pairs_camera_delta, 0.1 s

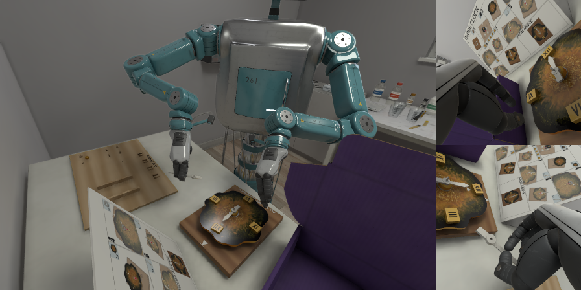R -101 95 601, -5 86 51, -5 50 -86, 0, tips 18 36 106, 19 54 107, 7 44 65. L 128 144 536, 7 98 17, 46 -19 87, 5, tips 16 -32 125, 16 -61 126, 6 -43 74. Base. Camera 1288, 5 -86 -50

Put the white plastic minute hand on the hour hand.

R: position x=+41 y=+19 z=-27 rotation rx=+1.3 ry=-14.5 rz=-8.7 thumb thumb_x=+0 thumb_y=+3 thumb_z=-2 index index_x=+0 index_y=-2 index_z=-1 middle middle_x=+0 middle_y=+0 middle_z=+0 | L: position x=+0 y=+0 z=+0 grip=+1 thumb thumb_x=+0 thumb_y=+0 thumb_z=+0 index index_x=+0 index_y=+0 index_z=+0 middle middle_x=+0 middle_y=+0 middle_z=+0 | base forward=+0 left=+0 turn_left=+0.0
